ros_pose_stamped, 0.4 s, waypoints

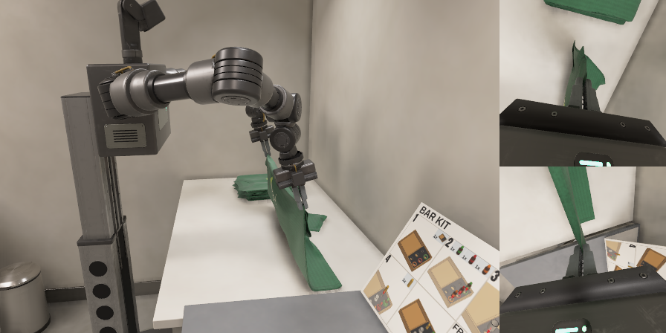R 551 -315 1086, 25 0 -97, 97 1 25, 4. L 543 315 1084, 25 1 -97, 97 1 25, 4. Base. Camera 315 -1234 1470, 9 96 -27, 100 -10 -2
right_pose: {position: {x: 0.5508, y: -0.3151, z: 1.0856}, orientation: {x: 0.697, y: 0.706, z: 0.089, w: 0.089}}
right_gripper: {position: 0.0041}
left_pose: {position: {x: 0.5426, y: 0.3154, z: 1.0835}, orientation: {x: 0.699, y: 0.704, z: 0.090, w: 0.086}}
left_gripper: {position: 0.0040}
base: {forward: 0.0000, left: 0.0000, turn_left: 0.000}

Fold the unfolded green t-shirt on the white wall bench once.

right_pose: {position: {x: 0.5502, y: -0.3148, z: 1.0851}, orientation: {x: 0.697, y: 0.705, z: 0.096, w: 0.092}}
right_gripper: {position: 0.0061}
left_pose: {position: {x: 0.5414, y: 0.3155, z: 1.0828}, orientation: {x: 0.699, y: 0.703, z: 0.095, w: 0.090}}
left_gripper: {position: 0.0000}
